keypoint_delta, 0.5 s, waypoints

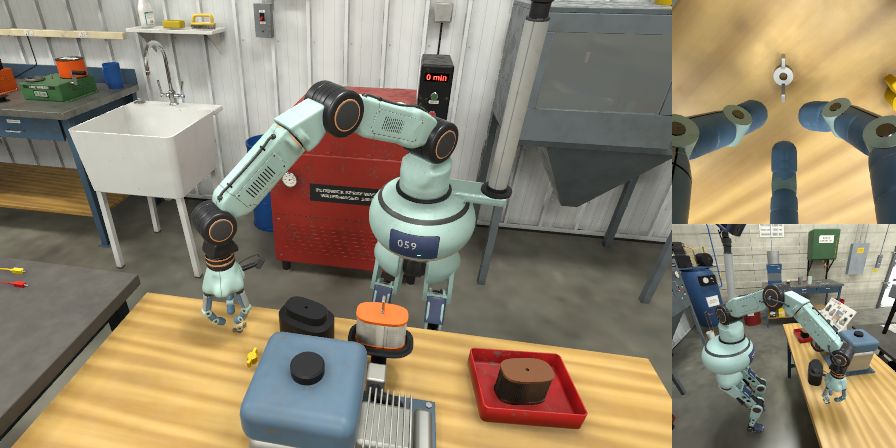R -241 681 727, 0 100 0, 13 0 -99, 24, tips 0 -21 146, 17 10 146, -17 10 146. Base. Camera 740, 0 51 86, 100 -1 0

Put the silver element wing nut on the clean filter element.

R499514499500499506501500497t500500500i501501500m499501500 B500500500
